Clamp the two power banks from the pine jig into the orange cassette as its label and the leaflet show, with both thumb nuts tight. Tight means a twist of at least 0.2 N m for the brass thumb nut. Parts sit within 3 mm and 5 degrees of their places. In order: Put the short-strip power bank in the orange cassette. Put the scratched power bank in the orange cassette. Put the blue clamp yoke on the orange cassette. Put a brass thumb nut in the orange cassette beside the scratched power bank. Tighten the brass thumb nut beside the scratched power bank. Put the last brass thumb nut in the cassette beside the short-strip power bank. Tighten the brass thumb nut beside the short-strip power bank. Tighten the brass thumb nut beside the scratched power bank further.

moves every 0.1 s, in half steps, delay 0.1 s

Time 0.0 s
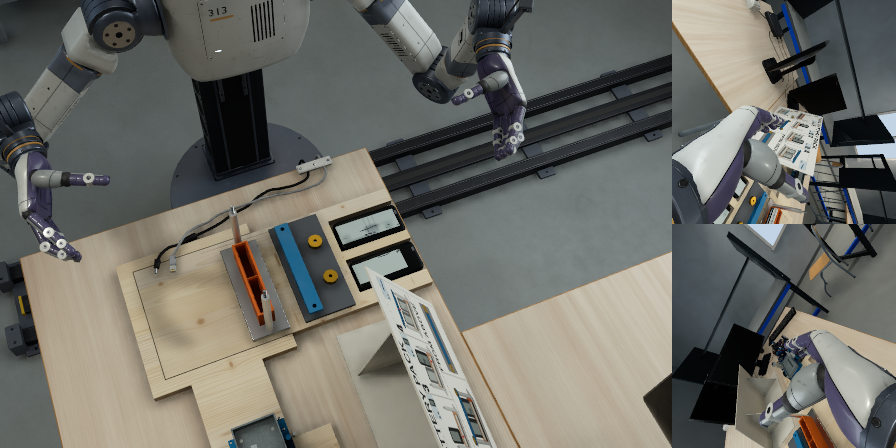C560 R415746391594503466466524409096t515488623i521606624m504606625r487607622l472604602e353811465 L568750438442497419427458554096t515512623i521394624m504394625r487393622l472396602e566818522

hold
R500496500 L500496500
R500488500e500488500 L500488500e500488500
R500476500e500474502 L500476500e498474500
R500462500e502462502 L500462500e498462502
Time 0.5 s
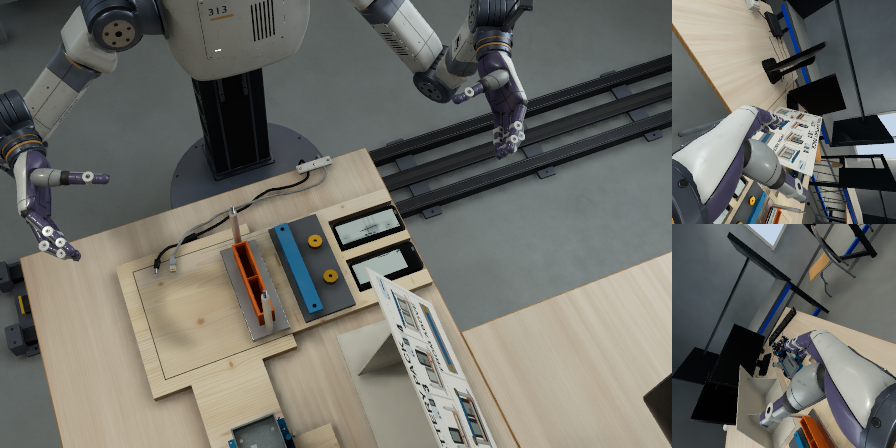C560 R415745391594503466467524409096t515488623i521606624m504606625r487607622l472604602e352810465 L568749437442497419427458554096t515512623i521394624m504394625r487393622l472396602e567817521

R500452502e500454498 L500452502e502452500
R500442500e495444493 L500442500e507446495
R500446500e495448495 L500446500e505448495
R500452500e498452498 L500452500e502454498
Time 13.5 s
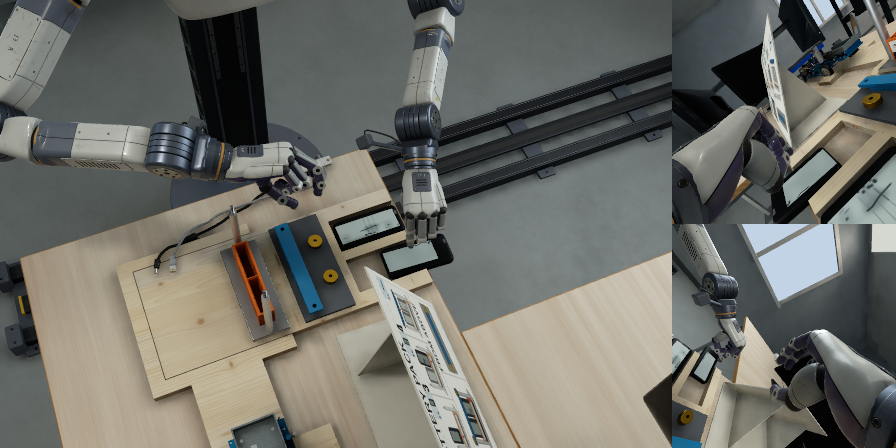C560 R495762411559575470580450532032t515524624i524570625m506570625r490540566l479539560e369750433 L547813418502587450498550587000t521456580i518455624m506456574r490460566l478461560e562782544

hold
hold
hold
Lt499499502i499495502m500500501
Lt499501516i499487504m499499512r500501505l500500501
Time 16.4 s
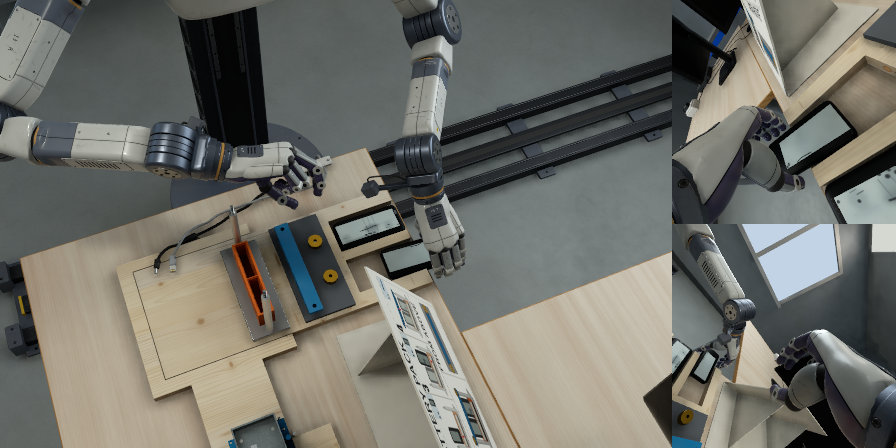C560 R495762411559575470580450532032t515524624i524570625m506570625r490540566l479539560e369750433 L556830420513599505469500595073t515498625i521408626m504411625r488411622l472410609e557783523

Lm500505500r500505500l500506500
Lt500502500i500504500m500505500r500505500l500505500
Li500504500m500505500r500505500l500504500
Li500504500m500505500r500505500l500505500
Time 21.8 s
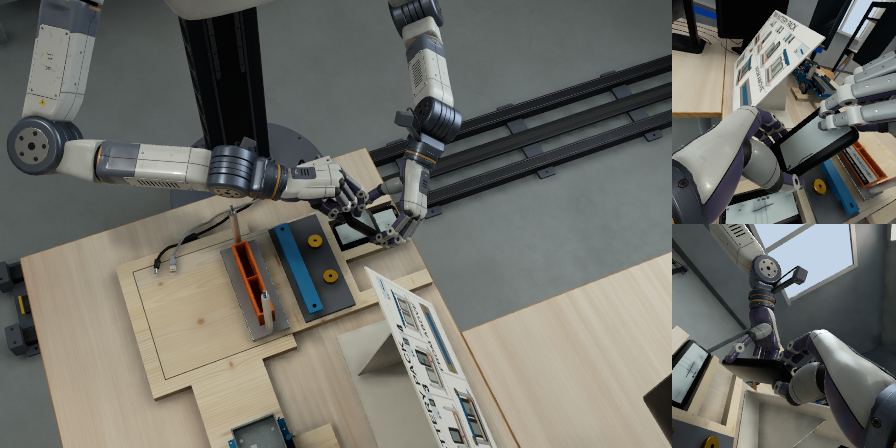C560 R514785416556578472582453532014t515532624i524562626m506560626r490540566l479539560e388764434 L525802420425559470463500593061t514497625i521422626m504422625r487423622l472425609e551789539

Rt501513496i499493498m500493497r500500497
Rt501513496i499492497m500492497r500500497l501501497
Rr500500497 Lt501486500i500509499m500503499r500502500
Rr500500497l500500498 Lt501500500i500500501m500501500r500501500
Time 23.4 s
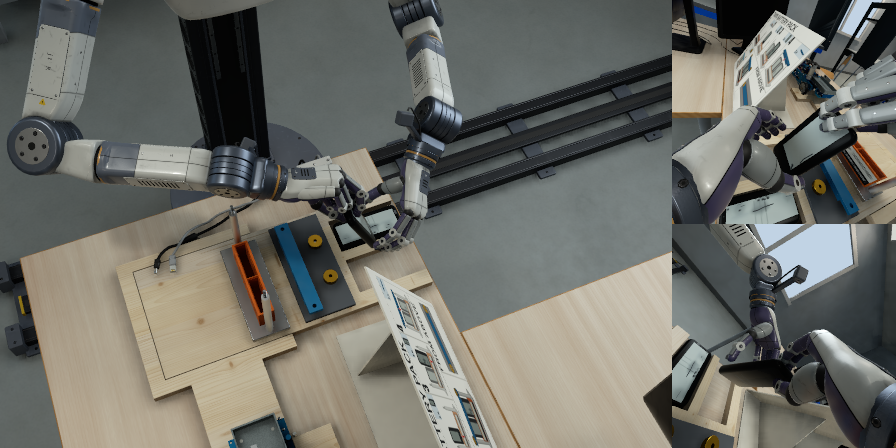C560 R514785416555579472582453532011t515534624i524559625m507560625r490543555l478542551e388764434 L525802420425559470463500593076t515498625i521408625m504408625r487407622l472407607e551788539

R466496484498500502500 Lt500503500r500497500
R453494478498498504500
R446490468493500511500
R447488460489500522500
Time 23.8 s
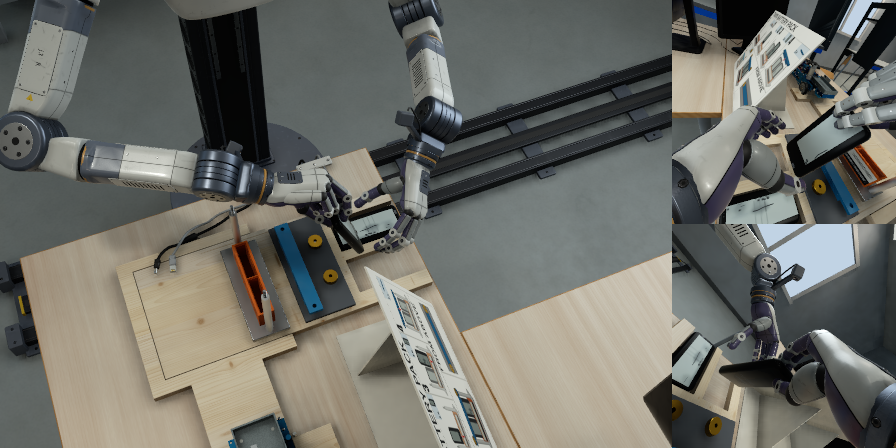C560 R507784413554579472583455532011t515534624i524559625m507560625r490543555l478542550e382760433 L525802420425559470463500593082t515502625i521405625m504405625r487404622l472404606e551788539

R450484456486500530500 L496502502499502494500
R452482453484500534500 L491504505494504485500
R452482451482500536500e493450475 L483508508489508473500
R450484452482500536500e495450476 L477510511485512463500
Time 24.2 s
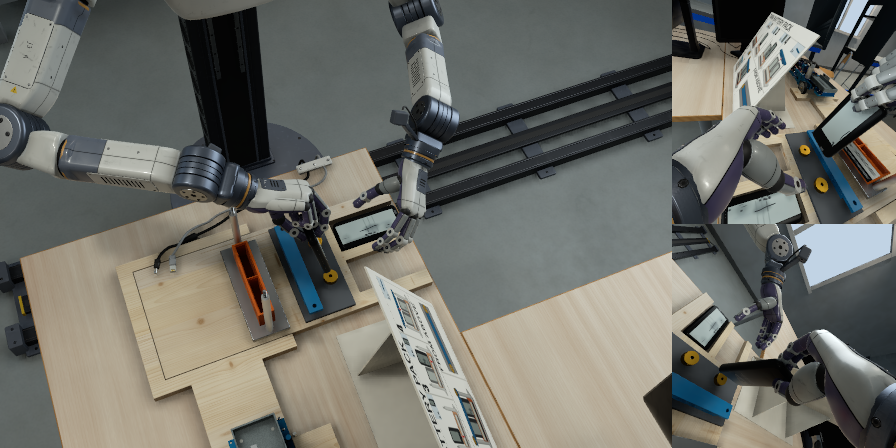C560 R496782403537585463590476536011t515534624i524559625m507560625r490543555l478542550e378752430 L524803420428563470465505593082t515502625i521405625m504405625r487404622l472404606e551788539

R446488454484502532500e492456483 L473512513485516458500
R445492460489502524500e483466492 L471512514485516456500
R443496465494500515500 L471514514485516456500
R442502469497500508500 L469512514483516456500
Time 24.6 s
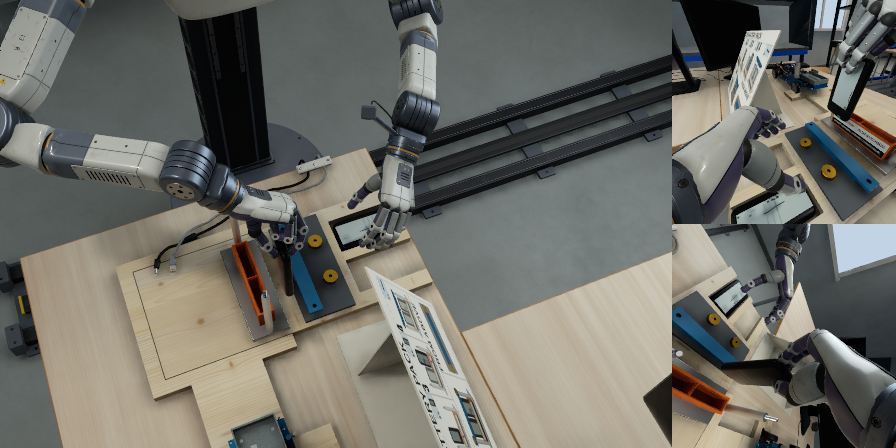C560 R485780394520587455593498536011t515534624i524559625m507560625r490543555l478542550e376744426 L519806423446578469479523595082t515502625i521405625m504405625r487404622l472404606e551788541

R447506476498500504500 L471512514483516456500
R456506483 L472516516483516456500
R471502489 L471516514483516456500
L471516514485514456500
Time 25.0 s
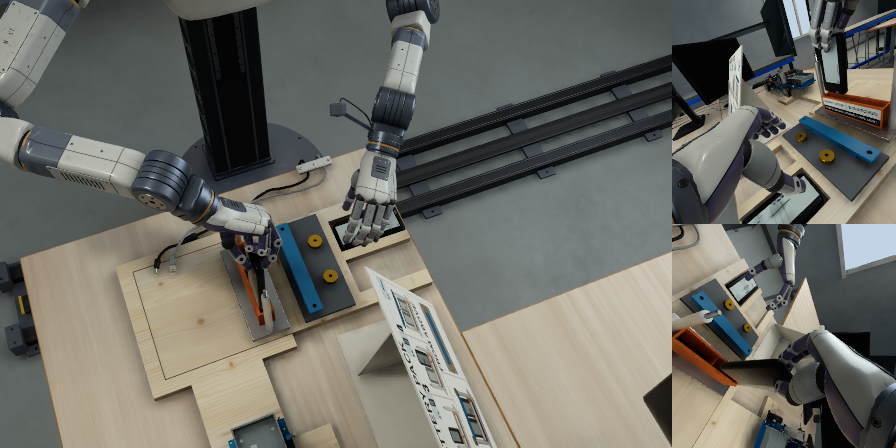C560 R475781390518587454593501537011t515534624i524559625m507559625r490543555l478542550e369741429 L515809425468587463499538592082t515502625i521405625m504405625r487404622l472404606e549789544

L473514513485514460500
L477512513488512465500
L485508508491508477500
L492504503495504489500
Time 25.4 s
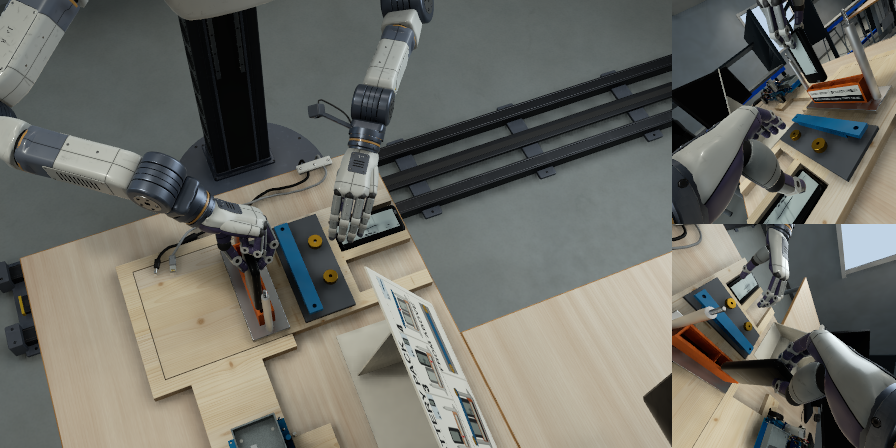C560 R474781389518587454593501537011t516534624i524559625m507559625r490543555l478542550e368741429 L510812428489589456519545587082t515502625i521405625m504405625r487404622l472404606e546791547

R500498500
hold
hold
hold
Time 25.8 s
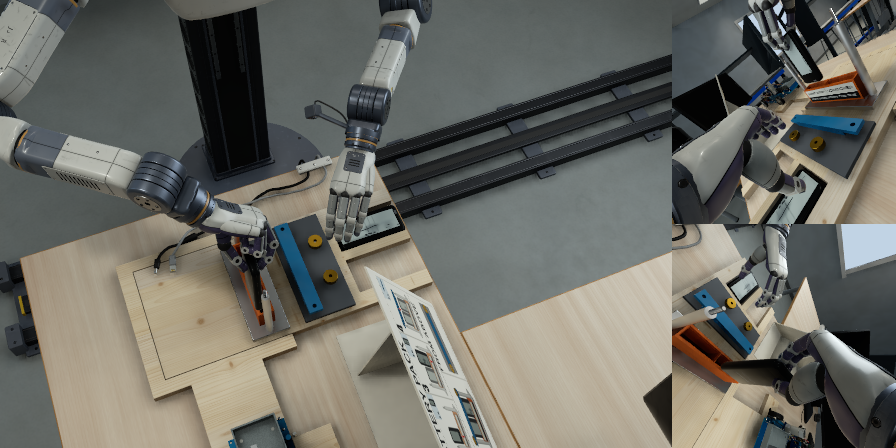C560 R474781389518587454593501537011t516534624i524559625m507559625r490543555l478542550e368741429 L510812428490589456520546587082t515502625i521405625m504405625r487404622l472404606e546791547

Lt517492501i501491498m500496500
Lt545465495i502475491m500483500r500491499l499497499
Lt556438478i504464482m500462493r498480495l496490495
Lt537421459i504467480m501453482r496462484l492483489
Lt499426455i503480485r496465482l490479483
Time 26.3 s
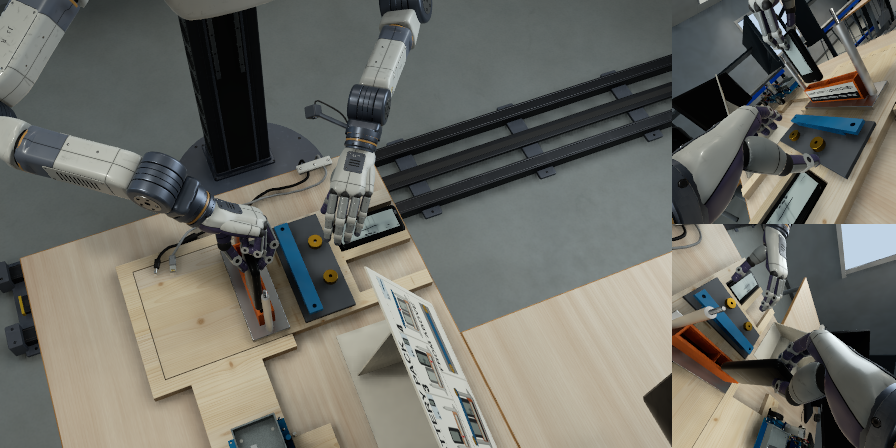C560 R474781389518587454593501537011t516534624i524559625m507559625r490543555l478542550e368741429 L510812428490589456520546587068t569458614i524375613m503377623r486389619l469397603e546791547

Lt483453469i502491492r497475483
Lt489482488i501495495m500492493r499492493l496489489
Lt499501501i497507507m500503503r500501500
Lt497514510i491537523m499538518r501526516l499504503
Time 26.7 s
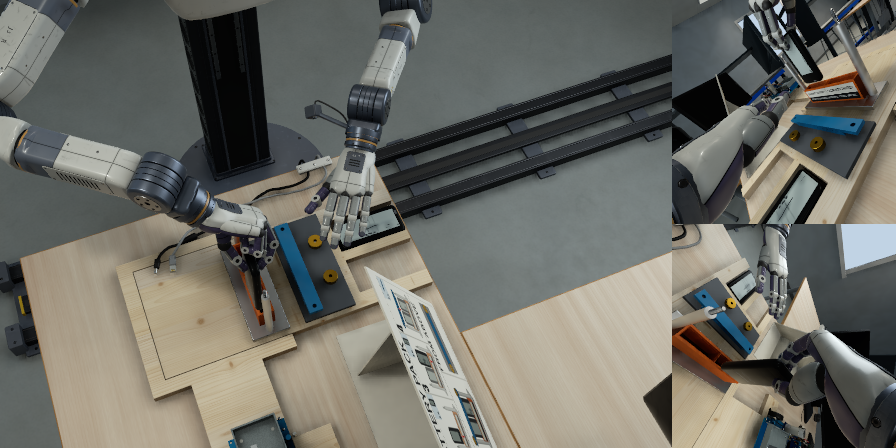C560 R474781389518587454593501537011t516534624i524559625m507559625r490543555l478542550e368741429 L510812428490589456520546587029t562400576i526360601m504351607r483359601l461380589e546791547

Lt486527513i491570527m500588507r504570514l505541518
Lt473538508i495578514m502593469r506593478l514575502
Lt467541495i499552502m502562453r506571453l516572468
Lt475528491i500523497m502521465r503529453l505541457
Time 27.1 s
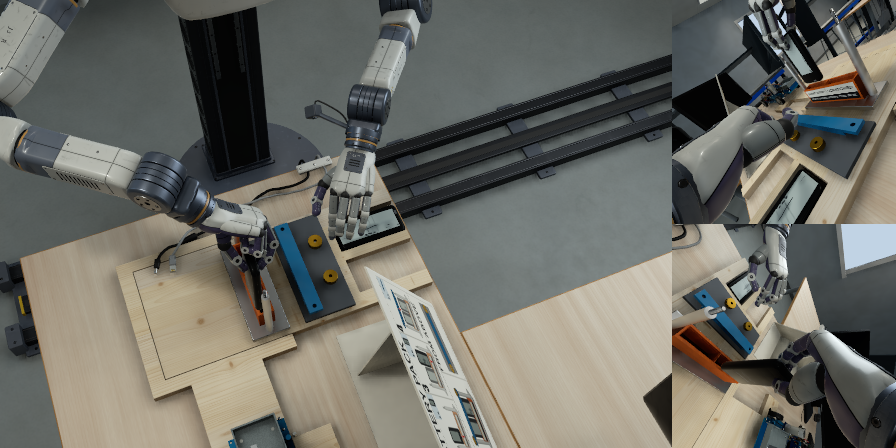C560 R474781389518587454593501537011t516534624i524559625m507559625r490543555l478542550e368741429 L510812428490589456520546587000t548425589i516424629m504436613r487431614l472420604e546791547

Lt486515495i500506498l505510473
Lt494505498i500504499m500501494r500500492l503500494
Lt498502498i500504499l501500497
R504498500506500499500 Lt498502499i500503499m500500497
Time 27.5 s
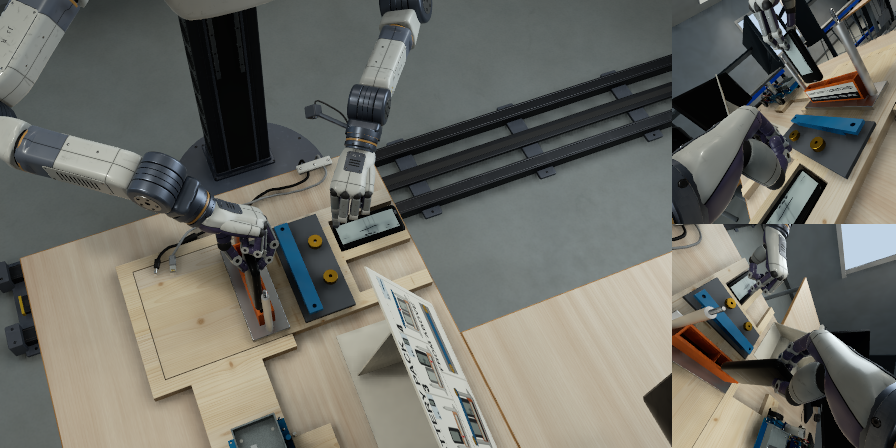C560 R474781389518587454593501537011t516534624i524559625m507559625r490543555l478542550e368741429 L510812428490589456520546587000t523453582i517449626m506457577r490460567l477462563e546791547

R508496499512500499500
R508496497512500499500
hold
R500498500
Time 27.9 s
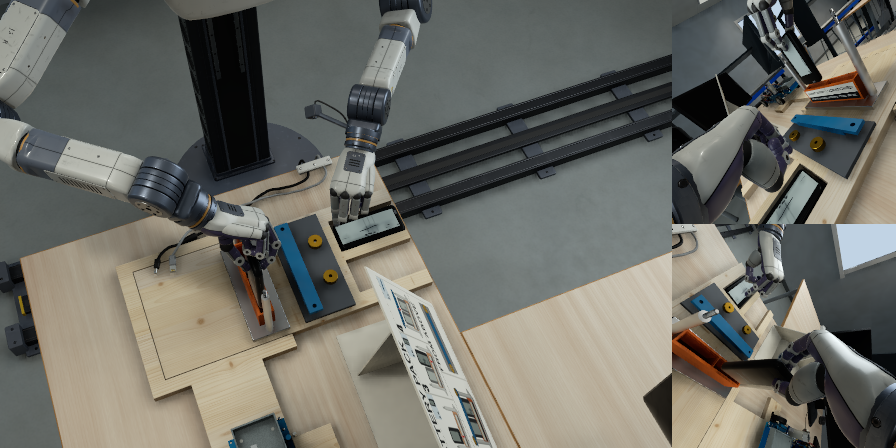C560 R475781389518589459593498537011t516534624i524559625m507559625r490543555l478542550e370741428 L510812428490589456520546587000t521455581i517452625m506457575r490460566l478461560e546791547

L498498502
hold
hold
hold
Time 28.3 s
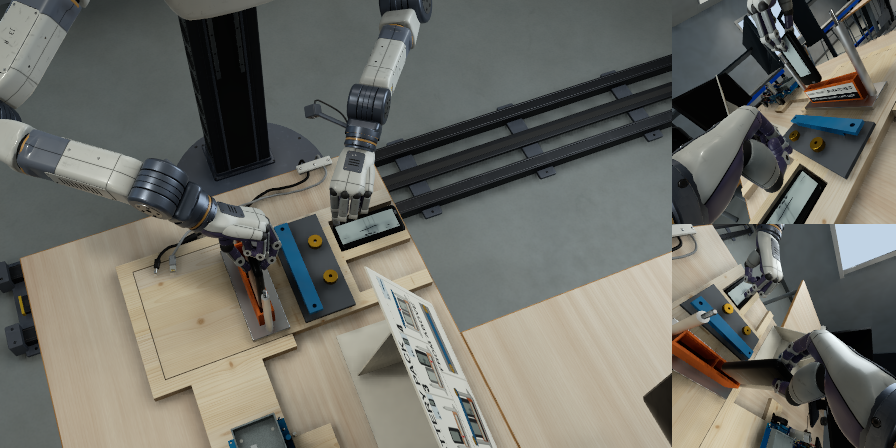C560 R475781389518590459593498537011t516534624i524559625m507559625r490543555l478542550e370741428 L510812428490589456520546587000t521455581i517452625m506457575r490460566l478461560e546791548

R500502500502500502500
R500506500 L500500500
R500510500
R500512502
R500510502
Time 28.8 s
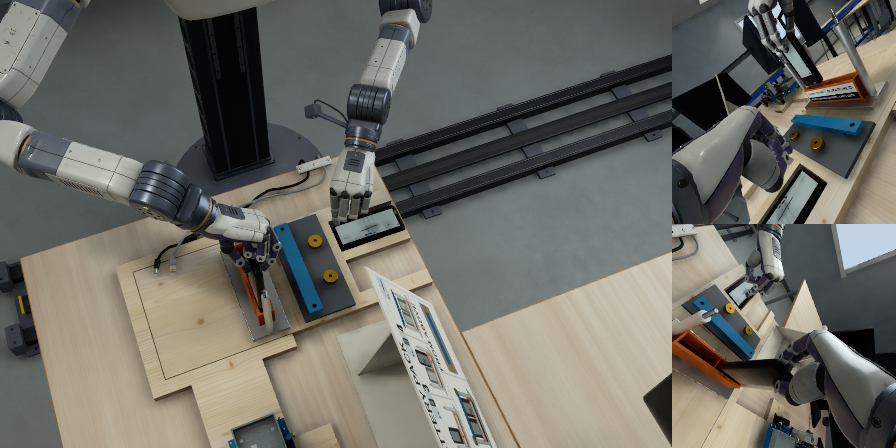C560 R475782389517590460593498537011t516534624i524559625m507559625r490543555l478542550e370741428 L510812428490589456520546587000t521455581i517452625m506457575r490460566l478461560e546791548

R500510500
R500510500
R500512502
R500510502
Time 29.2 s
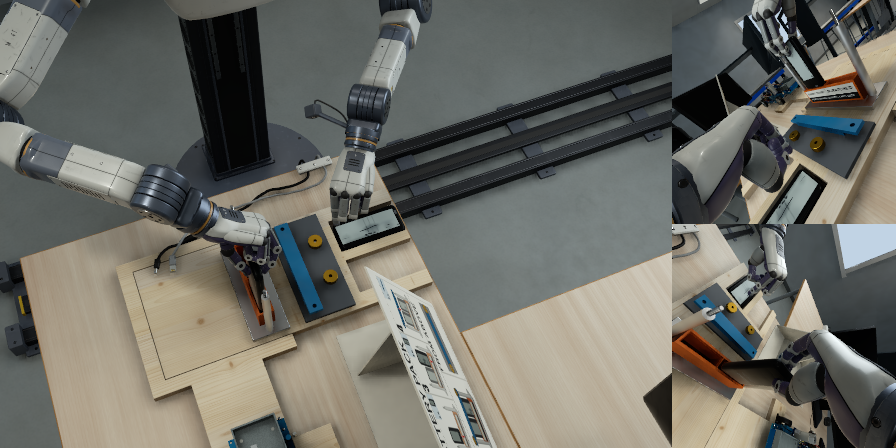C560 R475785389517590460593498537011t516534624i524559625m507559625r490543555l478542550e371743429 L510812428490589456520546587000t521455581i517452625m506457575r490460566l478461560e546791548

R500510500
R500510500
R500510500
R500510500
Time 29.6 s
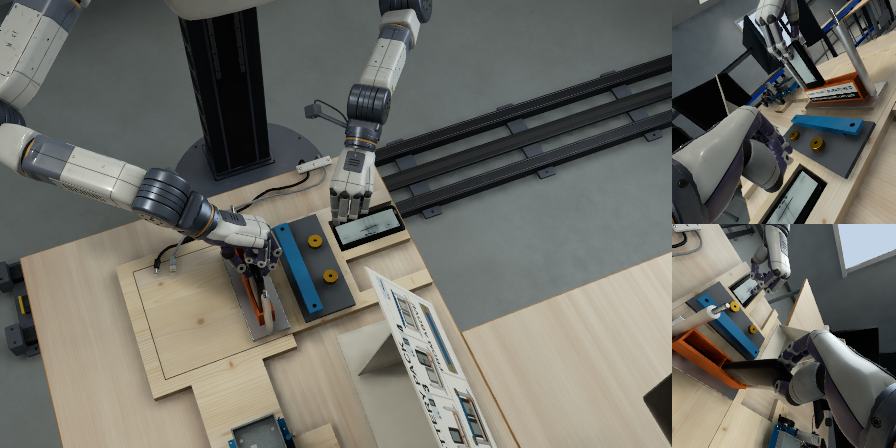C560 R475787389517590460593498537011t516534624i524559625m507559625r490543555l478542550e371743429 L510812428490589456520546587000t521455581i517452625m506457575r490460566l478461560e546791548

R500510500t501513496i499495499m499493497
R500510502
R500510502
R498510500
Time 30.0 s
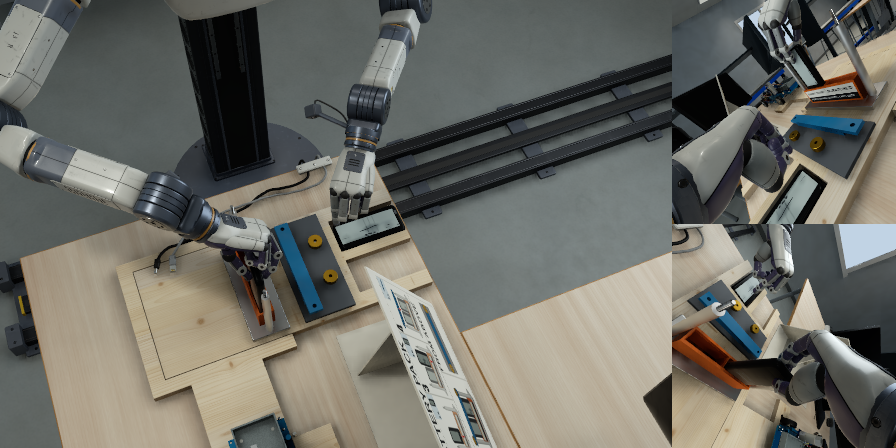C560 R475789389518590460593498537011t516534624i524560626m506559625r490543555l478542550e371744429 L510812428490589456520546587000t521455581i517452625m506457575r490460566l478461560e546791548

R498510500
R500510500
R500510500
R500510500
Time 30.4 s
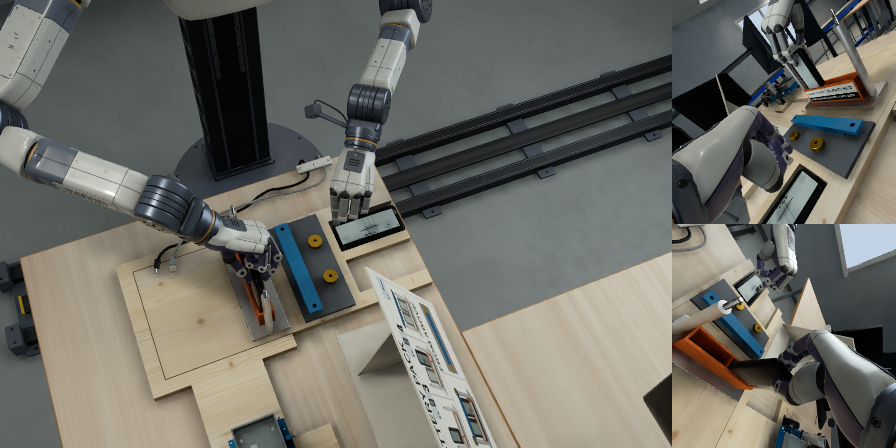C560 R475792389517590460593498537011t516534624i524560626m506560625r490543555l478542550e371745430 L510812428490589456520546587000t521455581i517452625m506457575r490460566l478461560e546791548

R500510500
R500508500
hold
hold
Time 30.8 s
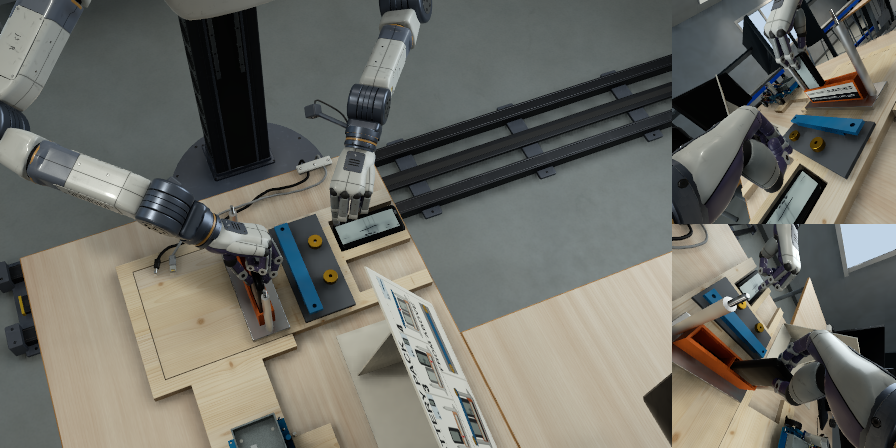C560 R475794389518590460593498537011t516534624i524560626m506560625r490543555l478542550e371746430 L510812428490589456520546587000t521455581i517452625m506457575r490460566l478461560e546791548

hold
Rt500506498i500497498m500496498
Rt501500500i500499500m500499500
Rt500498500i500502500m500502500
Rt500497500i500504500m500504500
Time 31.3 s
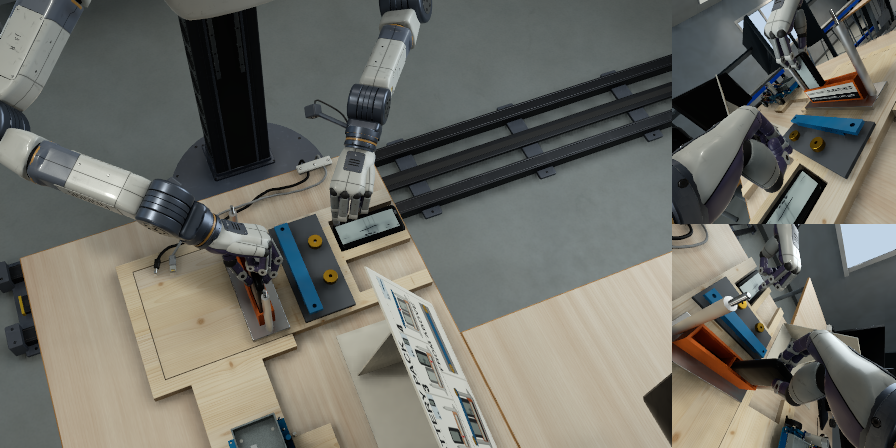C560 R475794389518590460593498537013t516532624i524560626m506560625r490543555l478542550e371746430 L510812428490589456520546587000t521455581i517452625m506457575r490460566l478461560e546791548

hold
Ri500504500m500503500r500499501l500500501
Ri500502500r500498504l500498504
Rl501497504
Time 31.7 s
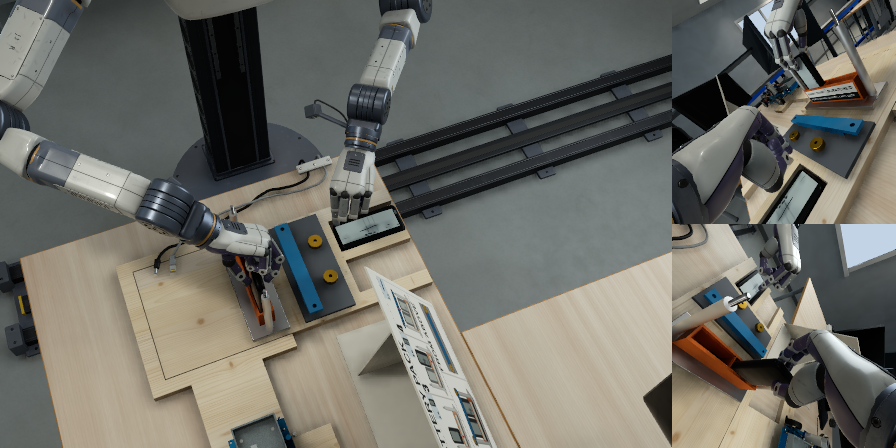C560 R475794389518590460593498537019t516530624i524565625m506564625r490543556l478542551e371746430 L510812428490589456520546587000t521455581i517452625m506457575r490460566l478461560e546791548

R500492500t499493501i500505500m500506500r500498506l501499503 L500502500500498500500
R500474500r500500504l501498503 L500508500500496500500
R500450502r500500503l501498503e495478493 L500514502498492500500
R502428504500500498500t500498500r500500502l501499503e495468489 L500518502498488500500
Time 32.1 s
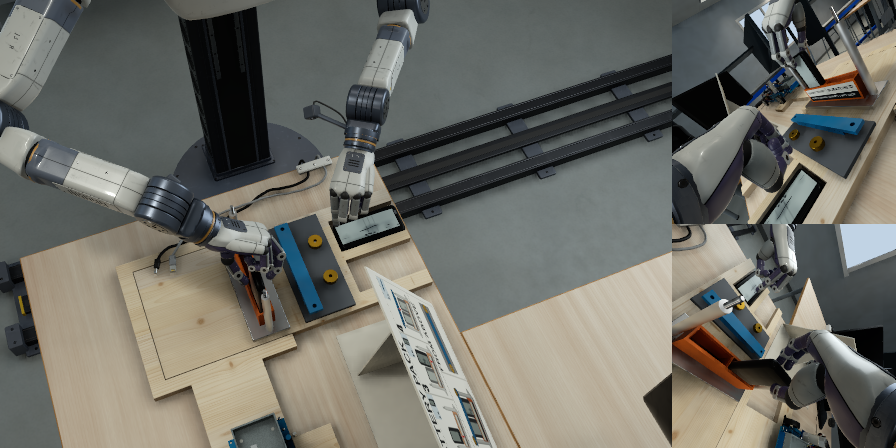C560 R475790389517590460593498537030t515524625i524569625m506569625r490541562l478539556e371746430 L510813428491589455519546587000t521455581i517452625m506457575r490460566l478461560e545791548

R512420515503500490500r500500502 L498520502498486500500
R526424533506500479500r500500502 L498520500496484500500
R541436551508500469500r500500502l500500501 L498522502496484500500
R550444564509502461500l500500501 L498522502498484500500
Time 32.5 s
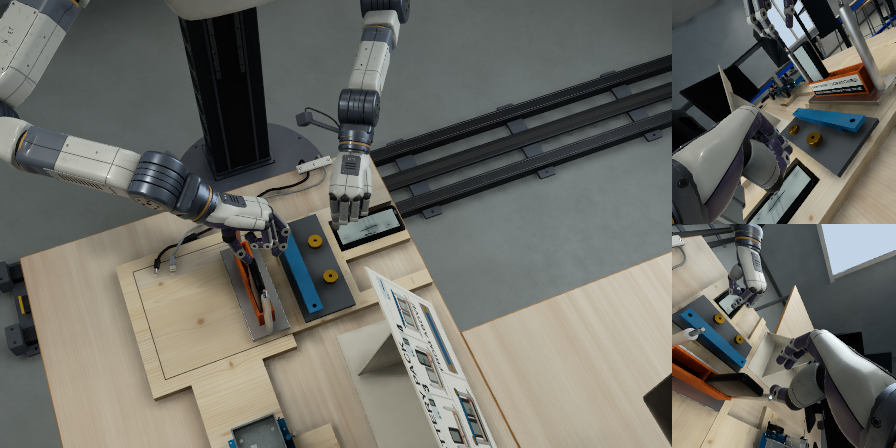C560 R480774395529588463592485536032t515524624i524570625m506570625r490541565l479539558e369741429 L510817428495588452508548587000t521455581i517452625m506457575r490460566l478461560e532795552

R555450570511502456500 L498522502498486500500
R555454568511502456500 L500520502496486500500
R550462560509500461500 L500520502498486498500
R538472546507500471500 L500516502498488498500
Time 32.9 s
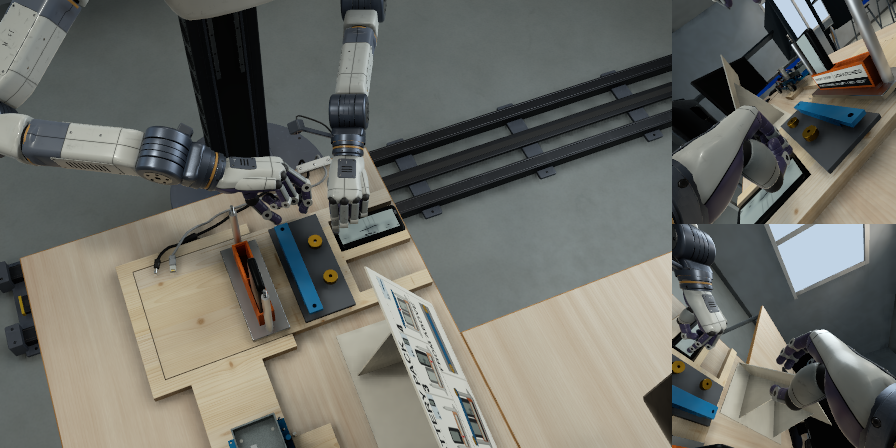C560 R490765407550580468586460533032t515524624i524570625m506570625r490541566l479539559e368745431 L510821428499587451501549587000t521455581i517452625m506457575r490460566l478461560e524796554

R523482527504500481500 L498510500
R510492513 L500506500500496500500
R502498504 L500502500
hold
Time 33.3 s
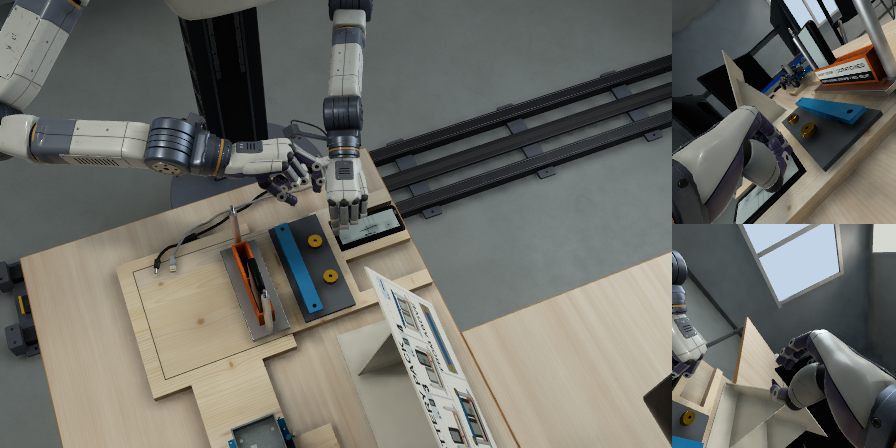C560 R495762412559575469581450532032t515524624i524570625m506570625r490541566l479539559e369749433 L510823428502587450497550587000t521455581i517452625m506457575r490460566l478461560e517796555

hold
L500510500
L500518500
L502524500498500500500
L502524500
